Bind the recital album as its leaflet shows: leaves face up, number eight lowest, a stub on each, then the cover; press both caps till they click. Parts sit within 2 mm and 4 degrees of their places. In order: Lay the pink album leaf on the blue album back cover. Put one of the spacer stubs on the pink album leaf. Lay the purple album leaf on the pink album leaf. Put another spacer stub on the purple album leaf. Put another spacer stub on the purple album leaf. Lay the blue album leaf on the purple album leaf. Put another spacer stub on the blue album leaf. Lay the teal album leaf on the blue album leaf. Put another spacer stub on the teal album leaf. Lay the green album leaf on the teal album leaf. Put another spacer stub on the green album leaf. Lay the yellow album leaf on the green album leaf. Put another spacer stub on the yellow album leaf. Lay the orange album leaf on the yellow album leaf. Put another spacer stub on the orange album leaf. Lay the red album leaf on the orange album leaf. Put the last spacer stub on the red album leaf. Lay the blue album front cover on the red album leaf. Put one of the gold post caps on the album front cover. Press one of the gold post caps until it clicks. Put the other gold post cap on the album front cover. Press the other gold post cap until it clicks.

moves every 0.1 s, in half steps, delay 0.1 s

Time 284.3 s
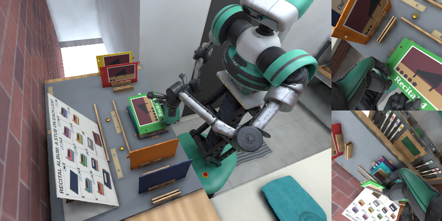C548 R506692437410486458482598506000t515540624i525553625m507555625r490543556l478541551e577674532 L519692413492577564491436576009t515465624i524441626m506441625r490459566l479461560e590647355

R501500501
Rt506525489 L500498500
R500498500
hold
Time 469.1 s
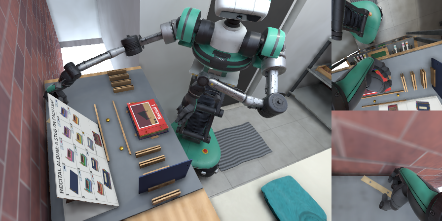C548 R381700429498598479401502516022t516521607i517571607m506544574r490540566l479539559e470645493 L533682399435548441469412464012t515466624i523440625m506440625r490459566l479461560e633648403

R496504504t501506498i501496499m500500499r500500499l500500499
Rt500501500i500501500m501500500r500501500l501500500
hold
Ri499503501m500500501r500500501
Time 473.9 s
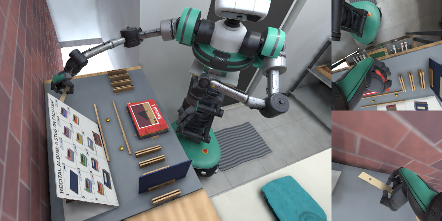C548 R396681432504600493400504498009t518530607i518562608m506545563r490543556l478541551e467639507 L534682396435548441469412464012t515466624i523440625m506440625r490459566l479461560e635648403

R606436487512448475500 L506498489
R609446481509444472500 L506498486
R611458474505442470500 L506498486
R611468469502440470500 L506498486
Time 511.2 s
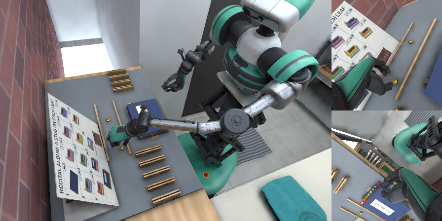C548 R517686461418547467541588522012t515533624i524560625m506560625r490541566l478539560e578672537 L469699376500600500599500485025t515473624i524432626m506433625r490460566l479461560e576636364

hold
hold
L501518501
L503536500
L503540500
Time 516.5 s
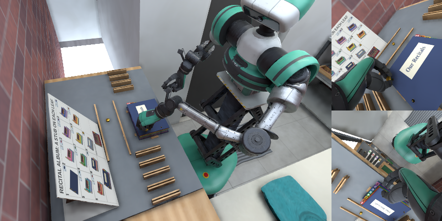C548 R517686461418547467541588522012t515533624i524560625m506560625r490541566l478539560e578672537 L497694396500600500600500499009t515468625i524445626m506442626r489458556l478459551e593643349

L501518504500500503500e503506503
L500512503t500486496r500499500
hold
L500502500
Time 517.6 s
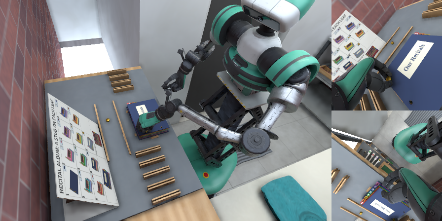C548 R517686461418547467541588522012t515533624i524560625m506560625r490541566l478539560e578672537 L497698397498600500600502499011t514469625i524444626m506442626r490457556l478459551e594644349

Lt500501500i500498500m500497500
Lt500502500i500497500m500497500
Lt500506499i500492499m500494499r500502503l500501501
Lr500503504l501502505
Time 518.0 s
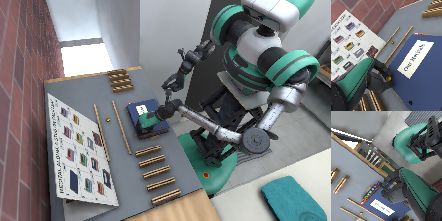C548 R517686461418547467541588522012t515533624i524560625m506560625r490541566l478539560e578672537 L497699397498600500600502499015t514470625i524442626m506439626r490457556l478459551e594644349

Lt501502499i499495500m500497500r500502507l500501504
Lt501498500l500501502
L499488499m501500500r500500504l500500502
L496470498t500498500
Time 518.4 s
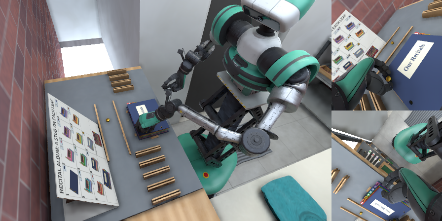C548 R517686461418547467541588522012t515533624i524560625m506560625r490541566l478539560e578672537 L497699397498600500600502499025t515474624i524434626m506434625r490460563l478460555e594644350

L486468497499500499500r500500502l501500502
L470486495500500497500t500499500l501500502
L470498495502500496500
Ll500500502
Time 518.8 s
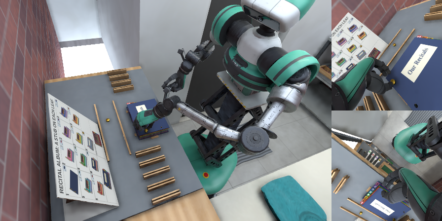C548 R517686461418547467541588522012t515533624i524560625m506560625r490541566l478539560e578672537 L493694396499600500600501499023t515472624i523435626m507434625r490460565l478461558e591642351

L497498500
hold
hold
hold
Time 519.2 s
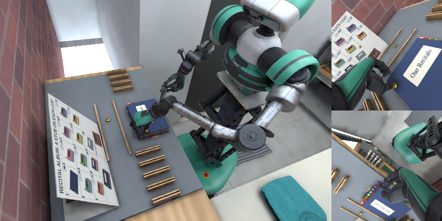C548 R517686461418547467541588522012t515533624i524560625m506560625r490541566l478539560e578672537 L491694396500600500600500499022t515472624i523435626m507434625r490460566l478461560e589642352

hold
L501504499
L501510499
L501512499
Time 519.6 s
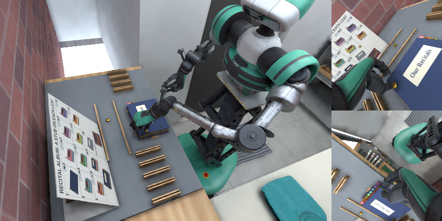C548 R517686461418547467541588522012t515533624i524560625m506560625r490541566l478539560e578672537 L491695396500600500600500499022t515472624i523435626m507434625r490460566l478461560e590642352

L500512500
L500518500
L501520499
L501520499
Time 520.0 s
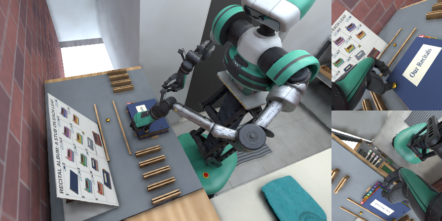C548 R518686461418546467541588522012t515533624i524560625m506560625r490541566l478539560e578672537 L491696396500600500600500499023t515472624i523435626m507434625r490460566l478461560e590642352

hold
hold
L500494497
L501466499
L499444499
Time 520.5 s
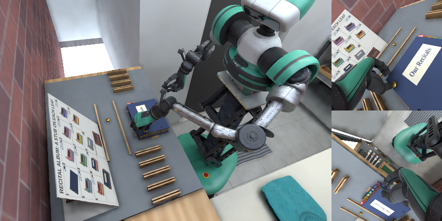C548 R517686461418547467541588522012t515533624i524560625m506560625r490541566l478539560e578672537 L492695395501600500600499499022t515471624i523435626m507434625r490460566l478461560e589642352

L500444500e497478489
L501464501
hold
hold
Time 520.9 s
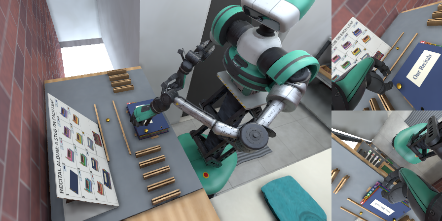C548 R517686461418547467541588522012t515533624i524560625m506560625r490541566l478539560e578672537 L492686395500600500600500499022t515472624i523435626m507434625r490460566l478461560e589638350

hold
hold
hold
R503486492496508490500t500497500i499504500m500504500 L501496499
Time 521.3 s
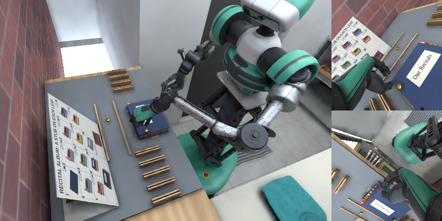C548 R517686461418547467541588522012t515533624i524560625m506560625r490541566l478539560e578672537 L491686395500600500600500499022t515472624i523435626m507434625r490460566l478461560e589638350

R506472483489518477500t500493500i499508500m500507500 L501494499
R505464476485526470500 L502492496
R506460472481530466500e453510442 L502492493
R505458470480532464500e413478484 L502492493
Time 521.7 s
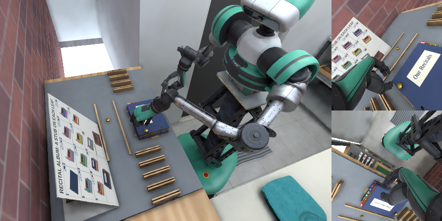C548 R519681457423558474558581507025t515527624i523567625m506567625r490541566l478539560e575676526 L492685395500600500600500499022t515472624i523435626m507434625r490460566l478461560e589638350

R501460475480536461500e407462504 L502492496
R495460474477540458500e429468493 L502490496
R491460473474544458500e454480481 L504488493
R486464471475546460500e464484485 L506488492
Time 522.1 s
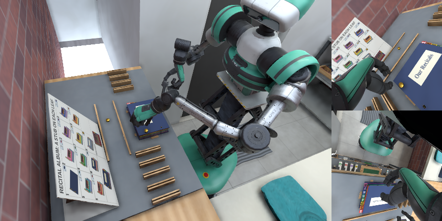C548 R519673452436575483577559475026t515526624i523568625m506567625r490541566l478539560e557671522 L492684394500600500600500499022t515472624i523435626m507434625r490460566l478461560e590637349

R481468471477548461500e465478498 L503488492
R471472472478552466500e466474511 L503486492
R461476474479554470500e470470518 L504486490
R451480475481556474500e473470521 L504486490
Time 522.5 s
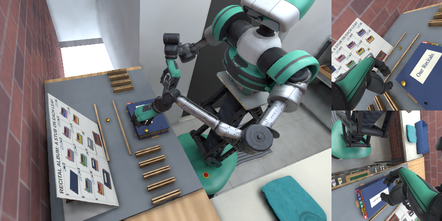C548 R515667445454588490573530439026t515526624i523568625m506567625r490541566l478539560e548666520 L493681392500600500600500499022t515472624i523435626m507434625r490460566l478461560e591636347

R444484473484558477500e483484502 L504482490
R437490475486562480500 L506482489
R430492473488564484500 L505482487
R424494473490564487500 L506484486
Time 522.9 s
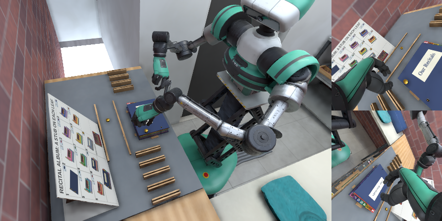C548 R503664440468595497541511410026t515526624i523568625m506567625r490541566l478539560e543661519 L494678389500600500600500499022t515472624i523435626m507434625r490460566l478461560e592635346

R420496474493564490500 L505484487
R416500475496564493500 L503484489
R416500475497566494500 L504484490
R416502475499566496500 L506484489
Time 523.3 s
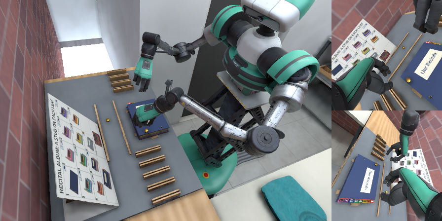C548 R485664435478597506495505400026t515526624i523568625m506567625r490541566l478539560e539660510 L495675387500600500600500499022t515472624i523435626m507434625r490460566l478461560e593634344

R416504475500566497500 L506484489
R417504474499566499500 L504486490
R421504473496566498500 L503486492
R424506473496566498500 L503488492
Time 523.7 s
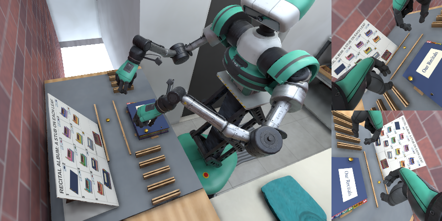C548 R468665429488598513448505414026t515526624i523568625m506567625r490541566l478539560e535655499 L496672384500600500600500499022t515472624i523435626m507434625r490460566l478461560e594633343

R427512473496566498500e481468457 L504488493
R433518473492566500500e477458473 L503490494
R437528475490566501500e479458475 L502490496
R445550475487564501500e492472463 L502490496
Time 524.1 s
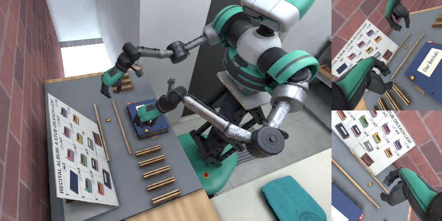C548 R453668422498599511414504449026t515526624i523568625m506567625r490541566l478539560e530647489 L496670383500600500600500499022t515472624i523435626m507434625r490460566l478461560e595632342

R455576476486558503500 L503492494
R469594480489544503500 L502492496
R485604487493528504500 L503494497
R494588494496514504500 L501494499
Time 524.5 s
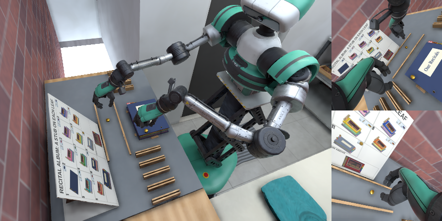C548 R445686417502600501401502485026t515526624i523568625m506567625r490541566l478539560e530642480 L497669382500600500600500499022t515472624i523435626m507434625r490460566l478461560e596631341

R499562501 L501494499
R500532503
hold
R501500501
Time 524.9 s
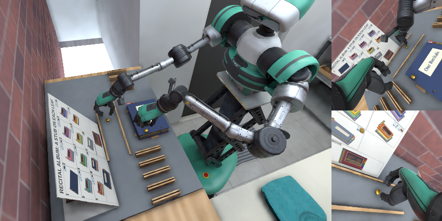C548 R445697416500600500401500488026t515526624i523568625m506567625r490541566l478539560e533644477 L497669381500600500600500499022t515472624i523435626m507434625r490460566l478461560e596631341

hold
hold
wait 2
R503516500
R506536497
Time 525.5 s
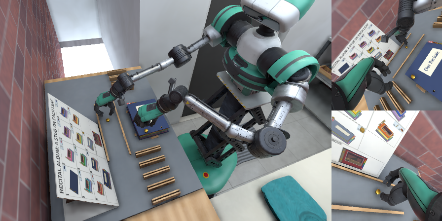C548 R445697416500600500401500488026t515526624i523568625m506567625r490541566l478539560e533645477 L497669381500600500600500499022t515472624i523435626m507434625r490460566l478461560e596631341

R506540497
R503530497
R503524500
R501518501
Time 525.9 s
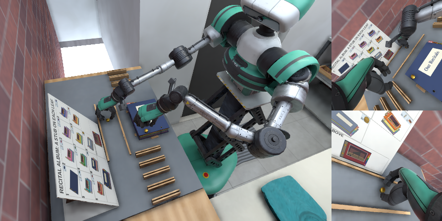C548 R446705416500600500401500488026t515526624i523568625m506567625r490541566l478539560e534645475 L497669381500600500600500499022t515472624i523435626m507434625r490460566l478461560e596631341

hold
R500500500
hold
hold
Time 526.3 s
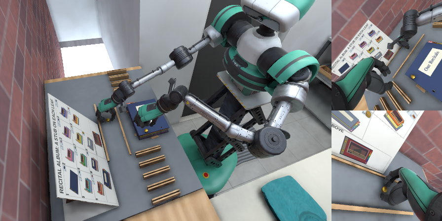C548 R446708416500600500401500488027t515526624i523568625m506567625r490541566l478539560e534644474 L497669381500600500600500499022t515472624i523435626m507434625r490460566l478461560e596631341

R501500501
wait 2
Rt500505500i500497500m500496500
hold
Ri500497500m500495500
Rt500506500i500497501m500495501
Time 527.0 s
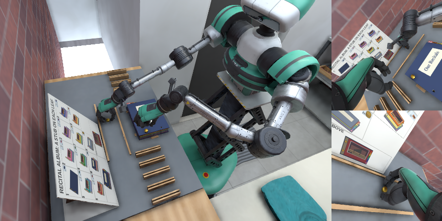C548 R446708416500600500401500488023t515527625i523565625m506564625r490541566l478539560e534645474 L497669381500600500600500499022t515472624i523435626m507434625r490460566l478461560e596631341

Ri500497501m500495501
Rt500507500i500496500m500495500
Rt501508499i500494499m500493499
Rt500503499i500494500m500498499
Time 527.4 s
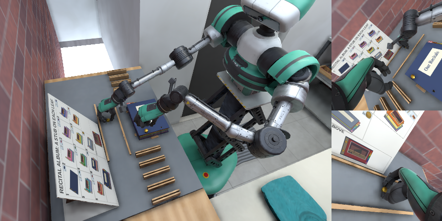C548 R446708416500600500401500488016t515529625i523562626m506559626r490541566l478539560e534644474 L497669381500600500600500499022t515472624i523435626m507434625r490460566l478461560e596631341

hold
Ri500495500
Rt501507499i500499499m500497499
Rt501512497i500498498m500495498r500500499l501500499
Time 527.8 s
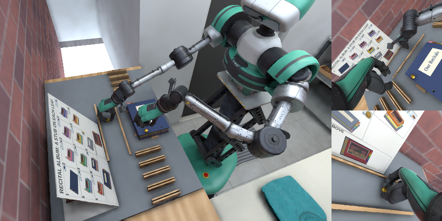C548 R446708416500600500401500488013t515529625i524556626m507558626r490541566l478539560e534644474 L497669381500600500600500499022t515472624i523435626m507434625r490460566l478461560e596631341

Rt502516496i499496498m499493498r500500497l501500497
Rm499494497
Rt501515496i499495498r500500497l501500497
Rm500494497r500500497
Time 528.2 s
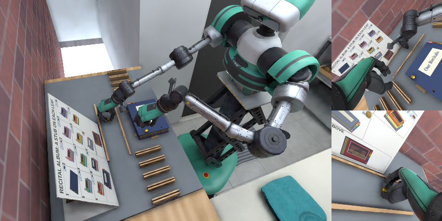C548 R446708416500600500401500488011t515531625i524556625m506557626r490541563l479539557e534645474 L497668381500600500600500499022t515472624i523435626m507434625r490460566l478461560e596631341

Rl500500498
Rr500500497l500500498
hold
R501492501r500501497l500501498 L500498497
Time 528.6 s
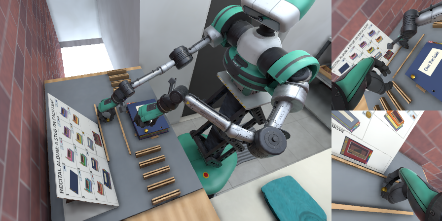C548 R446708416500600500401500488010t515531625i524556625m506556625r490541560l479539554e534645474 L497669381500600500600500499022t515472624i523435626m507434625r490460566l478461560e596631341

R501476501 L500498492
R509460497 L503496486503498500500
R521450493501498499500r500501498l500501499 L507494482
R547450485503496497500 L509494478501496501500
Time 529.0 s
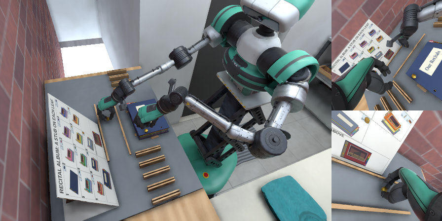C548 R446703415500600500401500488010t515532625i524556625m506557625r490541558l479540552e534646476 L497668380500600501600500500022t515472624i523435626m507434625r490460566l478461560e597631340

R580454473503492497500 L509492472503496500500
R602466471503490497500e525546532 L508492468
R612476473503488497500 L508490465
R615484479503486497500 L508488465499502496500
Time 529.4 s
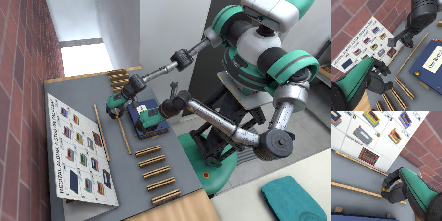C548 R462694411501600502401501483010t515532625i524556625m506557626r490542556l478541552e537654482 L499667374500600503600500502022t515472624i523435626m507434625r490460566l478461560e600630338

R616488483502484496500e519534534 L505486470497506494500
R618490484500486497500e515526536 L503488480496510498500
R619492486500486497500e523528527 L504498490494510500500
R618494484499486499500 L507506499
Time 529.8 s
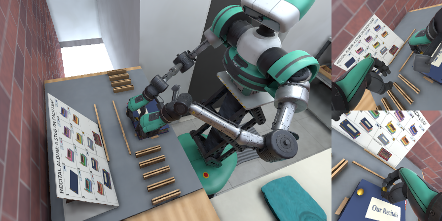C548 R487691407501600502404501473010t515532625i524556625m506557626r490542556l478541552e542662489 L500665367502600501600498497022t515472624i523435626m507434625r490460566l478461560e602629337

R614496483497488500500 L511512503500498503500
R595502484497490500500 L510512502501494504500
R567512486497492500500 L507508502503496503500
R536514491 L503504500501498501500
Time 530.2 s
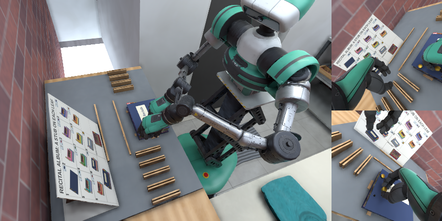C548 R510691404500600500406500465010t515532625i524556625m506557626r490542556l478541552e549668492 L502668367501600500600499497022t515472624i523435626m507434625r490460566l478461560e605630336

R513506496
hold
R500498500
L501498501
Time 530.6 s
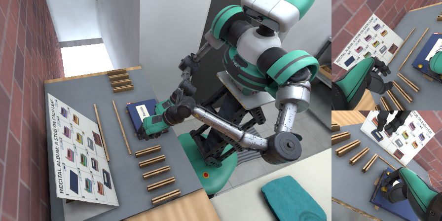C548 R515693402500600500407500463010t515532625i524556625m506557626r490542556l478541552e551669493 L502669367500600500600500498022t515472624i523435626m507434625r490460566l478461560e605630336

hold
hold
hold
R498508504
R497516506
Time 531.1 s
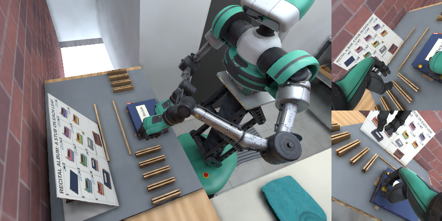C548 R515693402500600500407500463010t515532625i524556625m506557626r490542556l478541552e551669493 L503669367500600500600500498022t515472624i523435626m507434625r490460566l478461560e605630336

R498516504
R500512503
hold
hold
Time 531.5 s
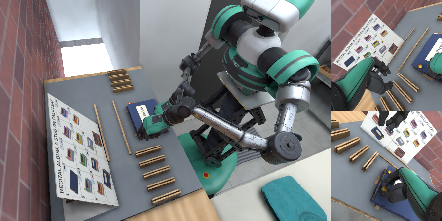C548 R514697403500600500407500463010t515532625i524556625m506557626r490542556l478541552e552670494 L503669367500600500600500498022t515472624i523435626m507434625r490460566l478461560e605630336

hold
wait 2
Rt500507498i499497499m500497498
Rt500499500i500499500m500499500
Ri500501500m500501500
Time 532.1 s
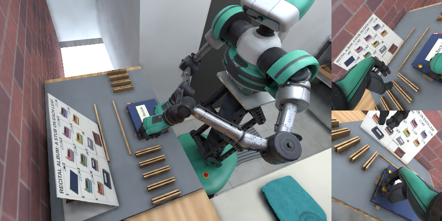C548 R514697403500600500407500463011t515532625i524557625m507557626r490542556l478541552e552670494 L503669367500600500600500498022t515472624i523435626m507434625r490460566l478461560e605630336

Rt500499500i500502500m500501500
Rt500498500i500502500m500502500
Rt500497500i500503500m500503500
Rt500496500i500506500m500507500r500500503l500499502
